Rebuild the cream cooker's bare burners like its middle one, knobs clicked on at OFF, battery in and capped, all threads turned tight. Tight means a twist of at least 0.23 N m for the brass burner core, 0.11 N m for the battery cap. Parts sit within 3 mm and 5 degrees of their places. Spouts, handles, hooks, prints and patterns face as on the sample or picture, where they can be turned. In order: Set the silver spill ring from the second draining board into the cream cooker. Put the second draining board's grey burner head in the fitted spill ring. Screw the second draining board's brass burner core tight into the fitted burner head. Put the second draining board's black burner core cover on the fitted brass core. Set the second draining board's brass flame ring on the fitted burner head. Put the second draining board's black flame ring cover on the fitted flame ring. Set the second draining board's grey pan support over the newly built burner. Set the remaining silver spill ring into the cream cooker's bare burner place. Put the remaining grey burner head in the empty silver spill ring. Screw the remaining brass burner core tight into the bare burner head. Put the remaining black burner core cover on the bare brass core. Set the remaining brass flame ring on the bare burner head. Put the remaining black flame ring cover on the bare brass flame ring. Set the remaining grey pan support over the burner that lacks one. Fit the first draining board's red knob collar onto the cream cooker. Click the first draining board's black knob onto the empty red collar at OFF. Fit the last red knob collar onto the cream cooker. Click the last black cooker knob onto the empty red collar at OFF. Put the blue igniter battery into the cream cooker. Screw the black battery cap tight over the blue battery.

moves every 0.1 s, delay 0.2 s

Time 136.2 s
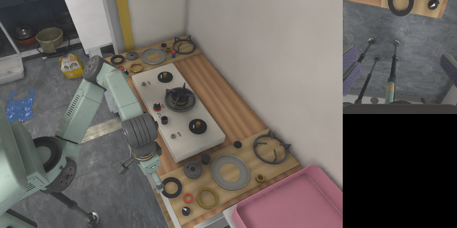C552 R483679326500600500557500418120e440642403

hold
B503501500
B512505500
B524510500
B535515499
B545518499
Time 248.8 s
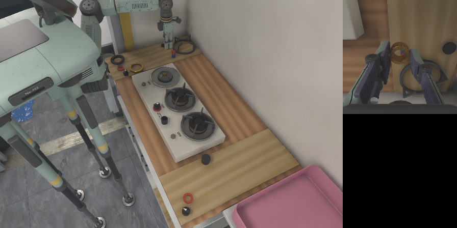C552 R494708532501600501445500583031e404651521

R497495440499456500500e500498500
R497498440499456500500e505499500
R498502439499455500500e509502502
R498506441499457500500e513503503
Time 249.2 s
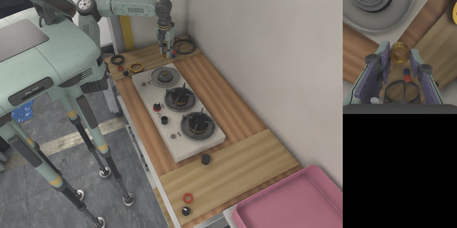C552 R492705507501600501406500533031e403650520

R498510452499464500500e514507505
R499512468498475500500e511503503
R500509484498486500500e505500501
R500503494e502500500
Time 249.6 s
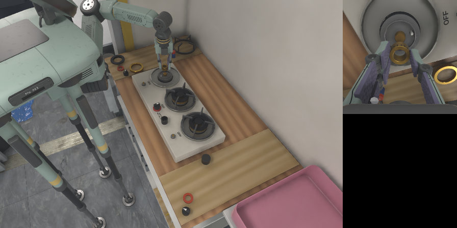C552 R491709486500600500402500479031e408651521

hold
hold
R500500501
R501502501
R502504501
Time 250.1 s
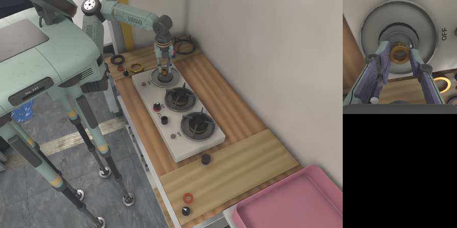C552 R491709486500600500403500477031e408651522

R502505501
R500505500
R500506500
R500506500
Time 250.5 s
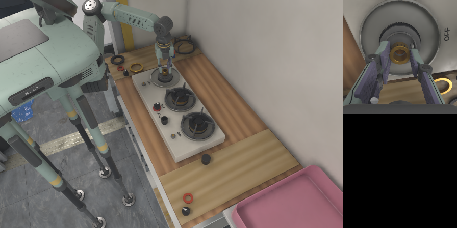C552 R492711486500600500403500478031e409652522

R500505500
R500500500
R500499500
hold
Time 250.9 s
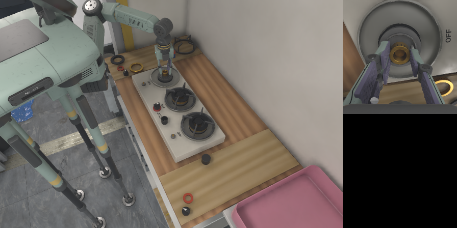C552 R492713486500600500403500478031e409652522

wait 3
R500498501500523500500
R500498501500545500500
R500498501500555500500
R500498500500554500500
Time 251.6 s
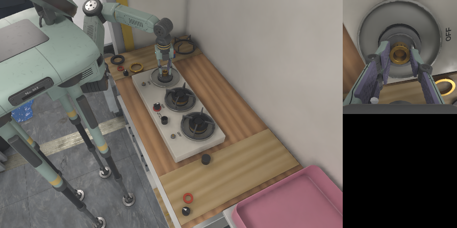C552 R492713486500600500400500500031e410656523

R500498500500555500500e506523507
R500498501500556500500
R500498501500555500500e502508502
R500498501500555500500e500500500
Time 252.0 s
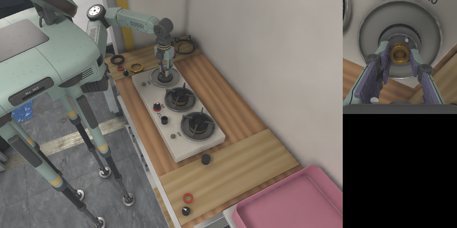C552 R492713486500600500431500572031e412665526

R500498501500556500500e500501501
R500498501500554500500e499496499
R500498501500540500500
R500498501500526500500
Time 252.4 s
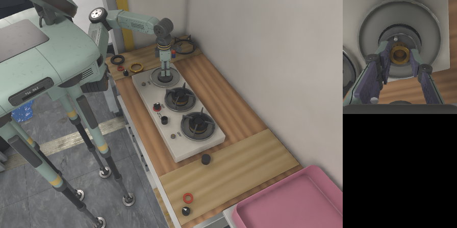C552 R492713486500600500505500600031e412665526

R500498501500519500500
R500498501500518500500
R500498501500518500500
R500498501500521500500e497492499
